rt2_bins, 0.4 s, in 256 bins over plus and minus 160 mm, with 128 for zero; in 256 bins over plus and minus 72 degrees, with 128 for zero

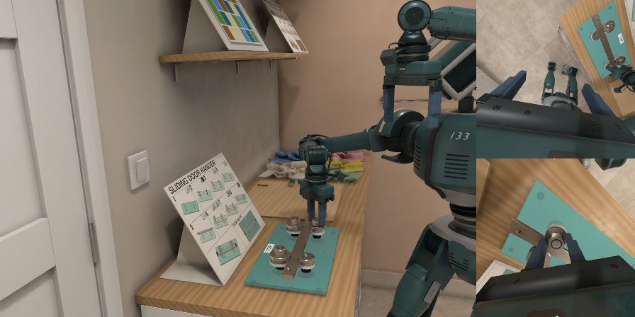R 380 -217 77, 0 1 -100, -12 99 1, 38. L 389 148 434, 0 0 -100, 0 -100 0, 110. Base. Camera 1065 803 570, -38 -90 -23, -92 40 -5

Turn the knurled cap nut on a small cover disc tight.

0 128 128 128 128 127 211 167 128 128 128 128 128 128 0 128 128 128
